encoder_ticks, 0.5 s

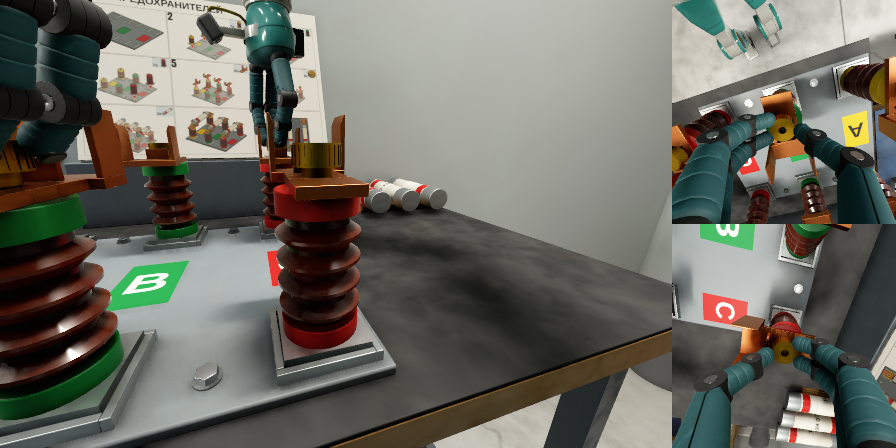R joints 119 56 -73 83 -80 98 -131, 570 -148 153, 1 -1 -100, 100 8 1, 19, tips 0 -19 145, 12 17 147, -12 17 146. L joints 153 53 -103 123 -58 68 149, 350 39 150, 0 1 -100, 50 86 1, 19, tips 0 19 145, 12 -17 146, -12 -18 146. Torso joints 391. Base. Camera 179 -43 141, 85 -44 -29, -46 -89 0
3397,2691,1222,2993,1136,3158,561,19,0,-19,145,12,17,147,-12,17,146,3792,2649,874,3451,1391,2817,3740,19,0,19,145,12,-17,146,-12,-18,146,391,0,0,2048

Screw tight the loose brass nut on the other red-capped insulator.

3418,2691,1183,2987,1155,3138,1130,2,0,-14,143,12,13,145,-12,12,145,3686,2661,996,3450,1334,2898,3031,3,0,13,143,12,-14,145,-12,-12,144,392,0,0,2048
